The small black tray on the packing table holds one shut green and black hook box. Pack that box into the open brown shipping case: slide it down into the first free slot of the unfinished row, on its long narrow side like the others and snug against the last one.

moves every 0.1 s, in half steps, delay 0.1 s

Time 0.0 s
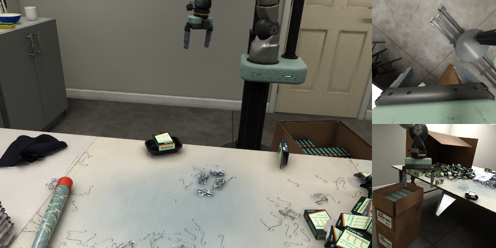C526 R515580603490599501576507564110e583473646

hold
B500495500
B500483500
B500467500
B500454500
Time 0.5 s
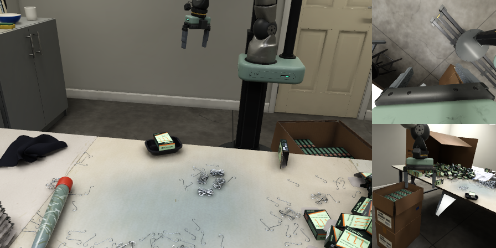C526 R510580603489599501576507564110e580473647

B501448500
B501450500
B500457500
B500470500
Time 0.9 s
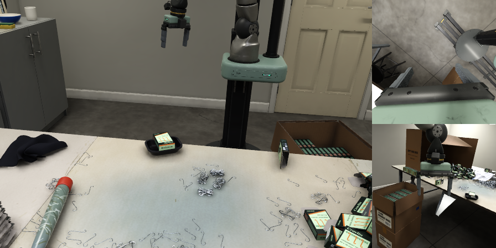C526 R488580606490599501576507564110e559473649

B500486500
hold
hold
hold
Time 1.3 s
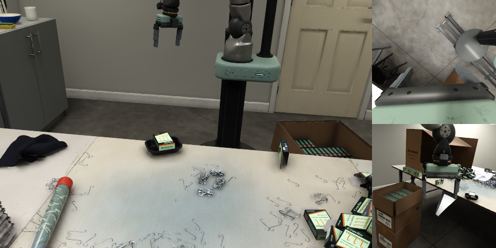C526 R482580607490599501576507564110e551473651

hold
hold
R507506472497500502496
R513512440492500506488
R518516414484500509500
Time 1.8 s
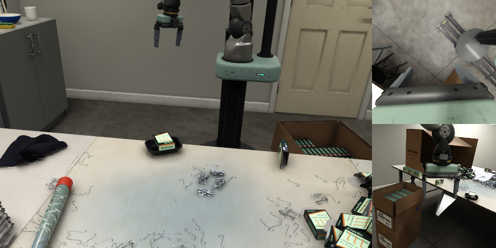C526 R483580604489599500576509564106e551473650

R520518397480502513492
R524520386478502514500
R525522381474502515492
R524520379470502517500
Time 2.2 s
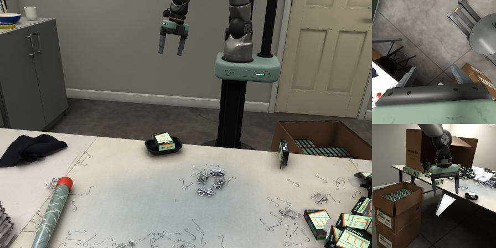C526 R487584582480597487575524561090e549475644

R524520379469500519492
R522518386468500517500
R520516394469502516492e515516436
R518514408475502514500e528518434
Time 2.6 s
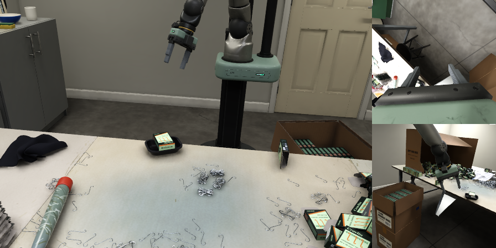C526 R492588559469590468572544554074e548478634

R516512425480500510500
R513510438482500509500
R511508439483500510492
R512510423481500512500
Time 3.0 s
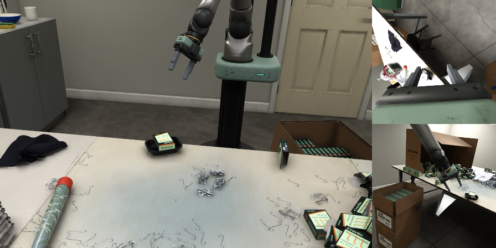C526 R496592539461579452568560543066e557482619

R514514399475502514492
R516518382471502515500
R518520378474500515496
R511526382478502511500
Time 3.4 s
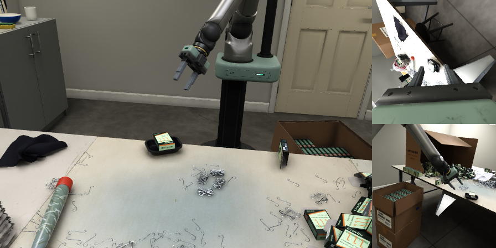C526 R500595517454565440562572531050e576496597

R506532382483502508500
R501536392488502504500
R494536406
R489534423
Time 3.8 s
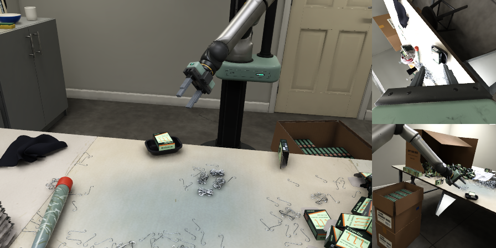C526 R502601491450554432558579521046e584516581

R485532436
R484528452
R483520468
R488512484499500498500
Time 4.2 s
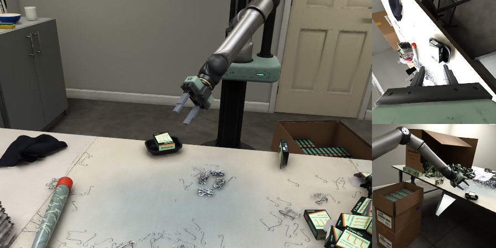C526 R500608476450554432558579520046e578528574

R494506495
hold
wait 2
R499502498
R490514493
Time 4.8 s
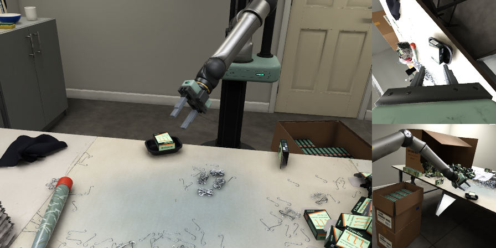C526 R498610474450554432558579520046e576530573

R482526486
R478532484500498500500
R478528484
R480522487
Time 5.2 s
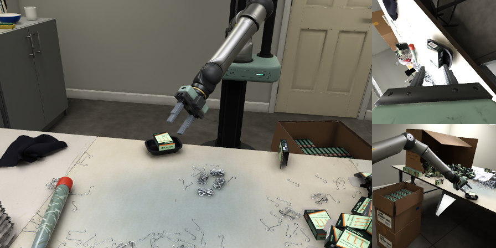C526 R495614472450554432558579520046e572535571

R484516489
R486514491
R487510492
R491510494
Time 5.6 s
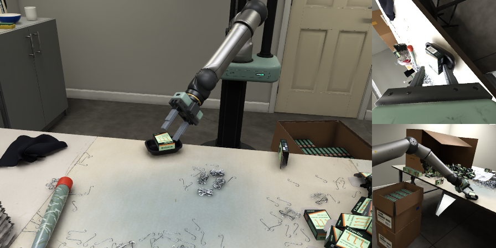C526 R491619469451554432558579520046e567539570

R490510493
R487512492
R487512492
R487512492
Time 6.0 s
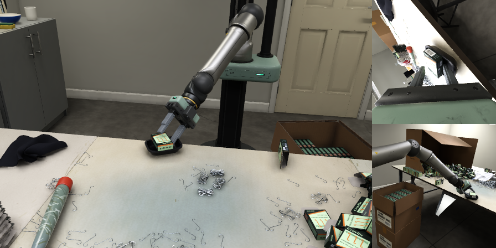C526 R488621468451554432558579520046e564542569

R488508494
R492500496
R496494495
R496486498
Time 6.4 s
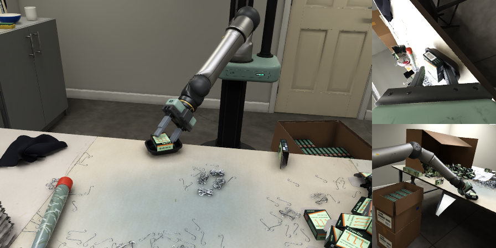C526 R486622466451554432558579520046e561545569

R497478500
R497476500
R497480500
R497488500
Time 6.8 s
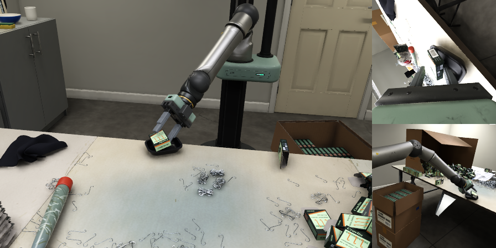C526 R485618466451554432558579520046e559542570

hold
hold
R500500500501498502493
hold
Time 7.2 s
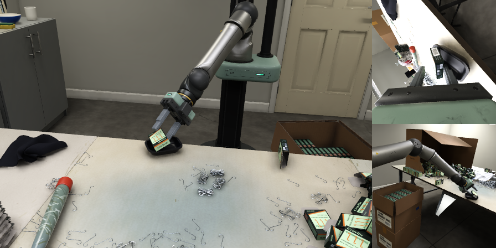C526 R485617466451554432558579520046e559541570

R500500500500500500493
hold
R500500500500500500493
hold
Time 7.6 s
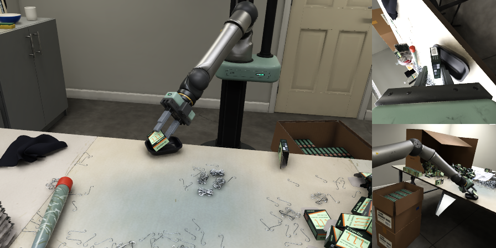C526 R485617466451554432557579521033e559541570

R500500500500500500493
hold
R500500500500500500493
hold
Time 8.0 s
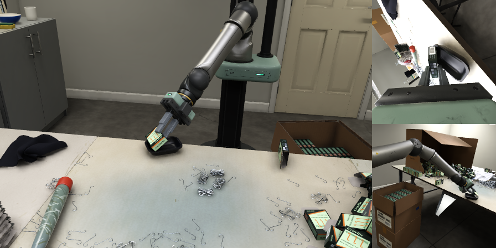C526 R485617466451554432557579521019e559541570

R500500500500500500493
R500494500
R500486503
R497474510
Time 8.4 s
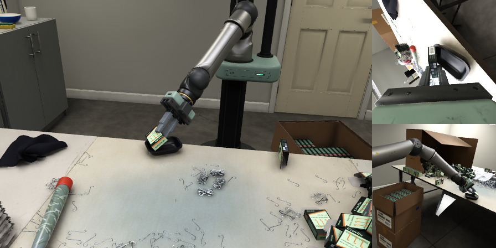C526 R485616466451554432557579521018e559540570

R495464514
R491454522
R489448528
R488448534
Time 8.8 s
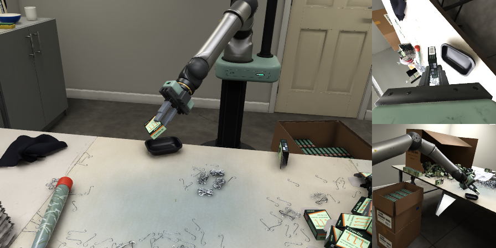C526 R483607470451554432557579521018e558532573

R489456531
R493474518
R499492506
R500500500
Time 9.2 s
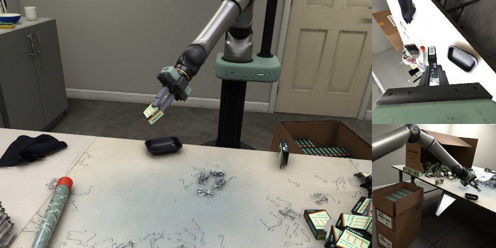C526 R481599475451554432557579521018e557522578

hold
hold
hold
R526506511504496505500
R557514522508490511500
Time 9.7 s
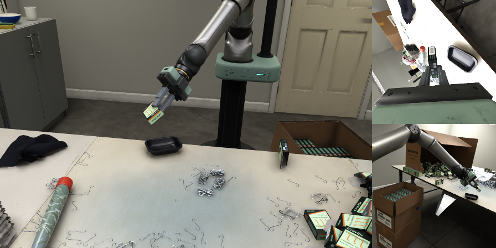C526 R481599475451554432557579521018e557522578

R581516531514486519500
R595522539519482526500
R605524543523478528500
R609526545527476529500
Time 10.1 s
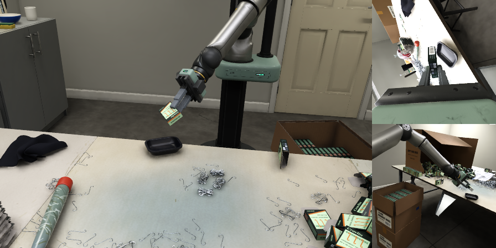C526 R495602480451554432546582533018e578521577

R609528545536474531500
R611532547545474529500
R610532550549472525500
R609530548550470523500
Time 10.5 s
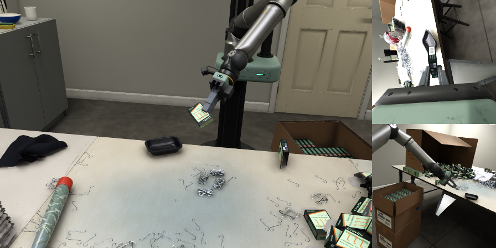C526 R520608490452559436519579559018e600520583

R605530546551468521500
R602530546552466519500
R601528544552464516500
R601526544551462511500
